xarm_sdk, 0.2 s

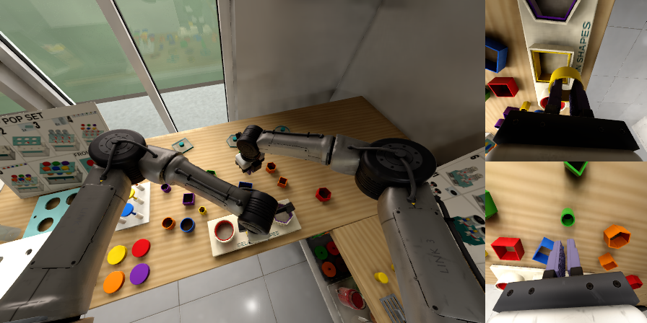R 554 11 70, 0 0 -100, 65 -76 0, 8. L 331 -19 91, 0 0 -100, -96 -27 0, 16. Base. Camera 229 7 627, 54 5 -84, 10 -100 0
right.set_servo_cartesian([554.0, 10.8, 70.3, 179.9, -0.2, 40.4])
right.set_gripper_position(72)
left.set_servo_cartesian([331.1, -18.8, 90.9, 179.9, 0.0, -74.5])
left.set_gripper_position(148)
base.move(0.0, 0.0, 0.0)

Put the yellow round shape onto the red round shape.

right.set_servo_cartesian([554.0, 10.7, 70.3, 179.9, -0.2, 40.4])
right.set_gripper_position(81)
left.set_servo_cartesian([331.1, -18.9, 90.9, 179.9, 0.0, -74.5])
left.set_gripper_position(175)
base.move(0.0, 0.0, 1.3)
